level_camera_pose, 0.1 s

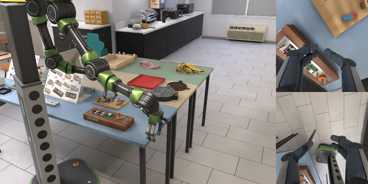R 75 701 1043, 0 100 0, -58 0 -82, 46, tips 0 -32 145, 12 31 147, -12 31 147. L -224 795 1670, 0 100 0, 95 0 30, 15, tips 0 15 144, 12 -19 146, -12 -14 146. Base. Camera 902, -1 40 92, 100 2 0
R519675511500600500442500418046t500500500i500500500m500500500 L444699667500600500595500530015t500500500i500500500m500500500 B500500500

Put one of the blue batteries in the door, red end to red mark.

Rt500501500i500499500 L443700688500600500581500558019t500503501i500502500m500497500
